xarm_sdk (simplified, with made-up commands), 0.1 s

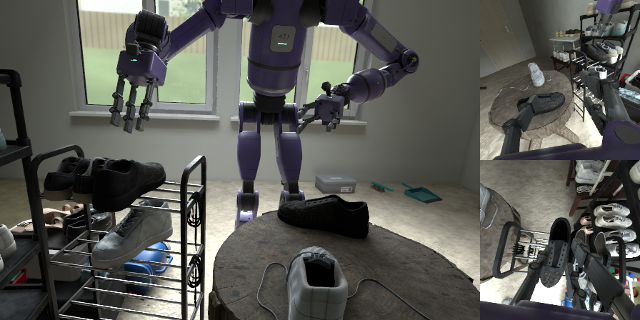R 528 -447 874, 42 -13 -90, -30 -95 0, 36. L 317 75 849, 73 -59 -34, -62 -79 6, 88. Camera 1234 -254 986, -96 9 -27, 8 100 5
right.set_servo_cartesian([528.0, -446.9, 873.7, -179.7, -25.9, -17.7])
right.set_gripper_position(237)
left.set_servo_cartesian([317.2, 74.7, 849.4, 170.8, -69.8, -29.4])
left.set_gripper_position(582)

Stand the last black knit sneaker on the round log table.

right.set_servo_cartesian([528.1, -446.8, 857.7, -179.8, -25.9, -17.1])
right.set_gripper_position(503)
left.set_servo_cartesian([317.1, 74.8, 849.3, 170.8, -69.8, -29.4])
